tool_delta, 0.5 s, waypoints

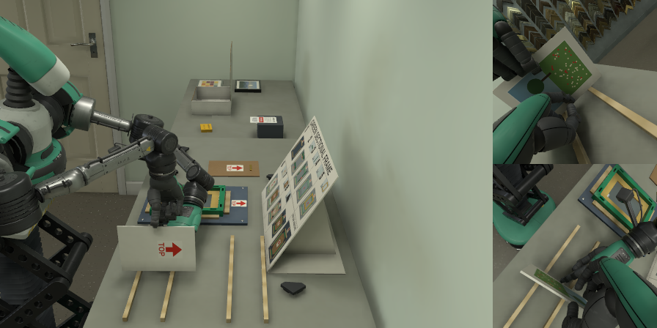R -197 635 1026, -1 84 -55, 1 55 84, 9, tips 18 30 105, 17 65 108, 6 43 74, -10 40 66, -22 39 60. L -171 756 1094, -8 95 -31, 24 33 91, 0, tips 33 -78 94, 28 -114 120, 6 -40 64, -10 -37 59, -22 -37 54. Base. Camera 760, 1 41 91, 100 -2 0

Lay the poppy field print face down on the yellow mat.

R501515494508500500498t500502500i500500501m500500500r500500500l500499499 L507538460500500500500t500499501i501503501m500500500r500500500l500500500
